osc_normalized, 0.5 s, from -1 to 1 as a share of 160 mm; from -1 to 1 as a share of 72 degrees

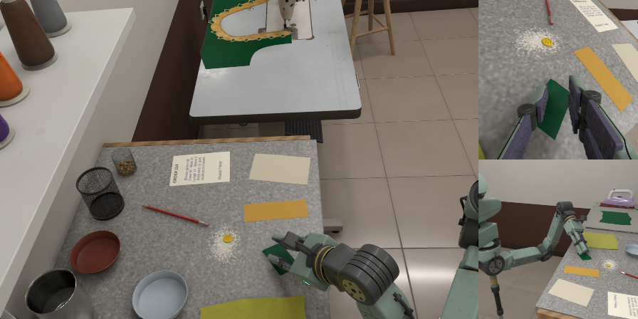R 678 110 906, 56 -57 -60, -48 -81 32, 26. Camera 642 622 1679, 12 -70 -70, -99 -6 -11

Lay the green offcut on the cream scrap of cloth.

[0.000, -0.003, -0.022, 0.002, -0.016, -0.067, 0.58]
